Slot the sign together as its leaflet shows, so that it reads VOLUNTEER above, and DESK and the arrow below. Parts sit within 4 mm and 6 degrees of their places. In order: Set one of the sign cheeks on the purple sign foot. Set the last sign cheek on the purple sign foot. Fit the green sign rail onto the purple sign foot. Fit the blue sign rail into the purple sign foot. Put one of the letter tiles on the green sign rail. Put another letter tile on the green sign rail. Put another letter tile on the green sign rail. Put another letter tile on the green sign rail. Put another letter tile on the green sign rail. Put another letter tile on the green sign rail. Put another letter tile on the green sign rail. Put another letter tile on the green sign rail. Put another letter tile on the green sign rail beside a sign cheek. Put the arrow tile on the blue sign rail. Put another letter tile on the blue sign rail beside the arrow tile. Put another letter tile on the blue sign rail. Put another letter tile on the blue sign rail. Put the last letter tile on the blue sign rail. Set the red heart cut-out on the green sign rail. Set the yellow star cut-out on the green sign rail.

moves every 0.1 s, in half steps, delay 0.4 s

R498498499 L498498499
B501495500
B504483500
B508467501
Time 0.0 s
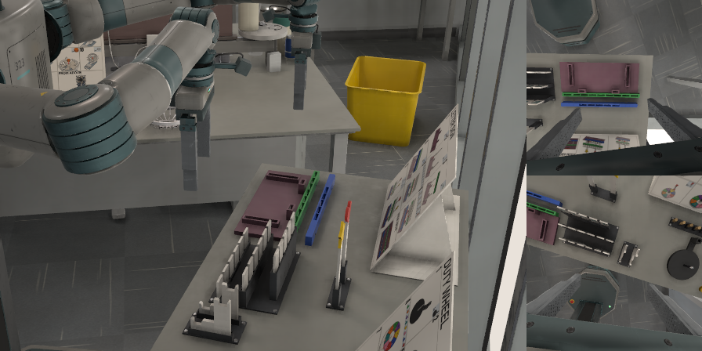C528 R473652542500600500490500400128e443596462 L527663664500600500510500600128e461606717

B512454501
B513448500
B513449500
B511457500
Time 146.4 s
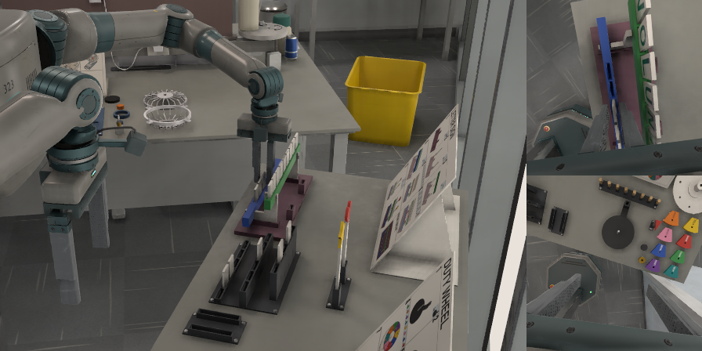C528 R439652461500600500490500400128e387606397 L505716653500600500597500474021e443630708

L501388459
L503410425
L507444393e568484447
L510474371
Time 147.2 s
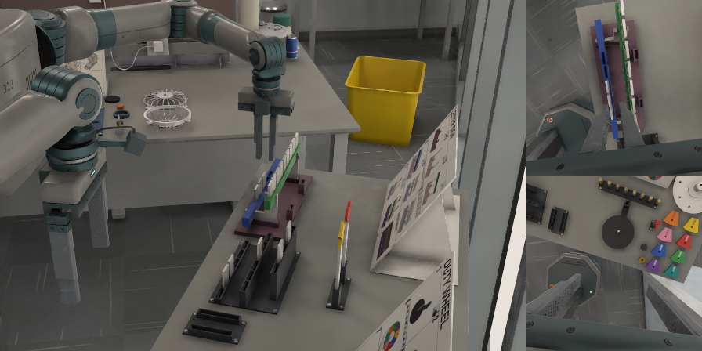C528 R439652461500600500490500400128e387606397 L506694641500600500597500474021e448623705

L511502355
L511502355
L511502355
L510504357
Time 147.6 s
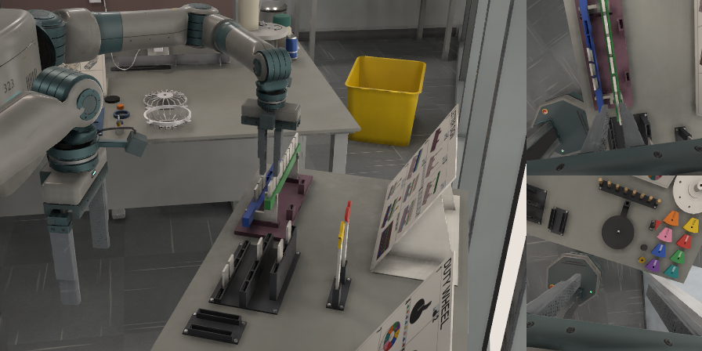C528 R439652460500600500490500400128e387606397 L508694618500600501597500474021e461624692

L510504357
L509504359
L510506357e543504370
L509524374498500499500
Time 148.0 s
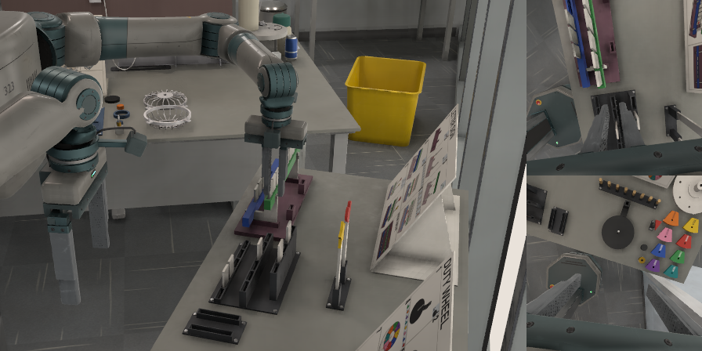C528 R439652460500600500490500400128e387607397 L510695595500600501597501475021e474626675

L505552401
L502572437
L501574470
L500558491
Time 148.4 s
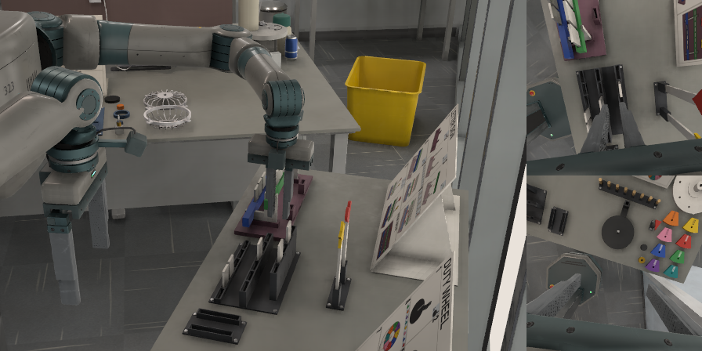C528 R439652460500600500490500400128e387606397 L512696573499600501597501474021e482627655

hold
hold
hold
hold
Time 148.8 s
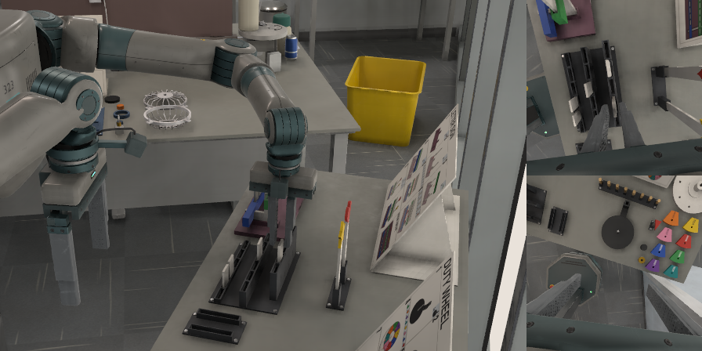C528 R439652460500600500490500400128e387606397 L513706562499600501597501474021e485632642

hold
hold
hold
hold
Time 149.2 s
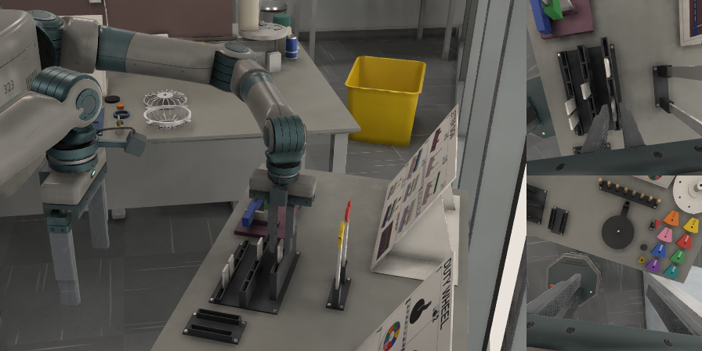C528 R439652460500600500490500400128e387606397 L513709562500600500597500474021e484635642

L498498504
hold
hold
L499498502500500500479
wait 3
L497490503
L497476503
